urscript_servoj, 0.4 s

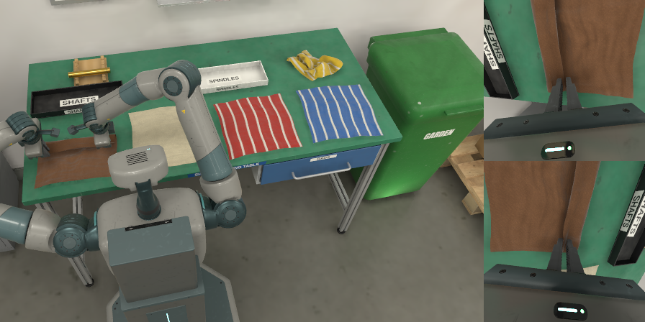R joints 149 -9 -121 107 -54 50 1, 483 129 882, 34 0 -94, 94 0 34, 10. L joints 142 67 -120 133 -81 83 -28, 481 348 883, 34 0 -94, -94 -1 -34, 10. Torso joints 443. Base. Camera -653 -50 2195, 58 -18 -80, -23 -97 5
servoj([2.5924, -0.1541, -2.1064, 1.8609, -0.9489, 0.8762, 0.0201]) # right
rq_move(235) # right
servoj([2.4847, 1.1755, -2.0880, 2.3142, -1.4142, 1.4409, -0.4929]) # left
rq_move(235) # left
set_torso([0.443])
set_base([0.000, 0.000, 0.0000])

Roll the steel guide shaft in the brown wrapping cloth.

servoj([2.6009, -0.1540, -2.0979, 1.8708, -0.9443, 0.8777, 0.0282]) # right
rq_move(209) # right
servoj([2.4927, 1.1847, -2.0821, 2.3261, -1.4058, 1.4509, -0.4886]) # left
rq_move(209) # left
set_base([0.000, 0.000, 0.0001])
